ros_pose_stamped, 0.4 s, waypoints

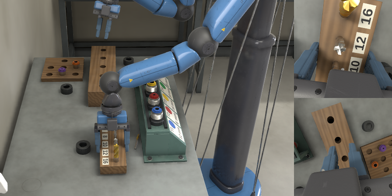R 426 -256 253, 30 17 -94, 81 -56 16, 23. L 577 139 37, 10 24 -97, 91 -41 0, 84. Base. Camera 1051 1127 947, -44 -72 -54, -87 50 4
right_pose: {position: {x: 0.4264, y: -0.2563, z: 0.2532}, orientation: {x: -0.867, y: -0.466, z: -0.176, w: 0.003}}
right_gripper: {position: 0.0230}
left_pose: {position: {x: 0.5766, y: 0.1392, z: 0.0375}, orientation: {x: -0.833, y: -0.538, z: -0.109, w: 0.072}}
left_gripper: {position: 0.0839}
base: {forward: 0.0000, left: 0.0000, turn_left: 0.000}

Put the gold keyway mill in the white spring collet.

right_pose: {position: {x: 0.4254, y: -0.2564, z: 0.2534}, orientation: {x: -0.867, y: -0.466, z: -0.177, w: 0.003}}
left_pose: {position: {x: 0.5834, y: 0.1353, z: 0.0319}, orientation: {x: -0.833, y: -0.538, z: -0.111, w: 0.069}}
left_gripper: {position: 0.0940}
base: {forward: -0.0002, left: 0.0000, turn_left: 0.000}
